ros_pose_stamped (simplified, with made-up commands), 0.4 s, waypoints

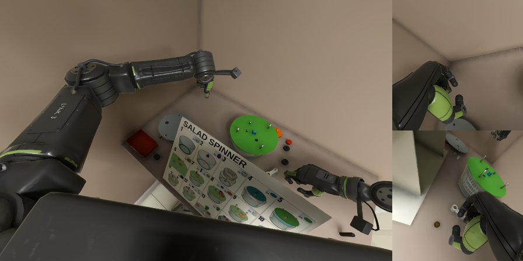R 264 -317 71, -3 8 -100, 65 76 5, 9, tips 17 30 106, 18 64 107, 6 43 75, -10 40 66, -21 39 60. L 592 33 170, 1 0 -100, -100 0 -1, 9, tips 17 -30 106, 18 -65 108, 6 -44 74, -10 -40 66, -22 -39 60. Base. Head 9 56. Camera 92 8 611, 55 8 -83, 15 -99 0
right_pose: {position: {x: 0.2642, y: -0.3169, z: 0.0710}, orientation: {x: -0.345, y: -0.938, z: -0.034, w: 0.026}}
right_gripper: {position: 0.0088}
right_thumb: {thumb_x: 0.0171, thumb_y: 0.0298, thumb_z: 0.1060}
right_index: {index_x: 0.0178, index_y: 0.0640, index_z: 0.1074}
right_middle: {middle_x: 0.0062, middle_y: 0.0432, middle_z: 0.0747}
right_ring: {ring_x: -0.0096, ring_y: 0.0402, ring_z: 0.0662}
right_little: {little_x: -0.0212, little_y: 0.0391, little_z: 0.0599}
left_pose: {position: {x: 0.5925, y: 0.0329, z: 0.1704}, orientation: {x: -0.708, y: 0.706, z: -0.001, w: 0.005}}
left_gripper: {position: 0.0095}
left_thumb: {thumb_x: 0.0175, thumb_y: -0.0295, thumb_z: 0.1064}
left_index: {index_x: 0.0175, index_y: -0.0645, index_z: 0.1081}
left_middle: {middle_x: 0.0065, middle_y: -0.0436, middle_z: 0.0741}
left_ring: {ring_x: -0.0099, ring_y: -0.0402, ring_z: 0.0658}
left_little: {little_x: -0.0215, little_y: -0.0389, little_z: 0.0596}
base: {forward: 0.0000, left: 0.0000, turn_left: 0.000}
head: {pan: 0.150, tilt: 0.978}

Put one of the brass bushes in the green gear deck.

right_pose: {position: {x: 0.2503, y: -0.3007, z: 0.0200}, orientation: {x: -0.249, y: -0.968, z: -0.024, w: 0.000}}
right_thumb: {thumb_x: 0.0171, thumb_y: 0.0297, thumb_z: 0.1061}
right_index: {index_x: 0.0177, index_y: 0.0641, index_z: 0.1075}
right_middle: {middle_x: 0.0061, middle_y: 0.0431, middle_z: 0.0747}
right_ring: {ring_x: -0.0096, ring_y: 0.0402, ring_z: 0.0663}
right_little: {little_x: -0.0210, little_y: 0.0391, little_z: 0.0600}
left_pose: {position: {x: 0.5925, y: 0.0329, z: 0.1703}, orientation: {x: -0.708, y: 0.706, z: -0.001, w: 0.004}}
left_gripper: {position: 0.0097}
left_index: {index_x: 0.0175, index_y: -0.0642, index_z: 0.1081}
left_middle: {middle_x: 0.0065, middle_y: -0.0437, middle_z: 0.0743}
left_ring: {ring_x: -0.0099, ring_y: -0.0404, ring_z: 0.0656}
left_little: {little_x: -0.0215, little_y: -0.0391, little_z: 0.0597}
